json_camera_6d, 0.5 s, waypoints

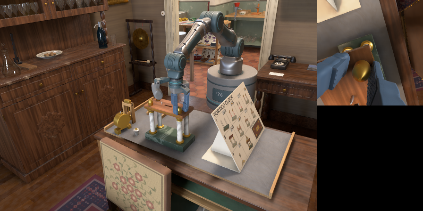R 89 28 1170, 6 89 45, -94 20 -27, 34. Base. Camera 796, -6 -89 -45
{"arm": {"position": [0.089, 0.028, 1.170], "rotation": [0.334, 0.409, -0.849, -0.941, 0.204, -0.271], "gripper": 0.034}, "base": [0.000, 0.000, 0.000]}

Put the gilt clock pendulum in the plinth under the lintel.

{"arm": {"position": [0.085, 0.011, 1.161], "rotation": [0.342, 0.409, -0.846, -0.938, 0.209, -0.278], "gripper": 0.034}, "base": [0.000, 0.000, 0.000]}
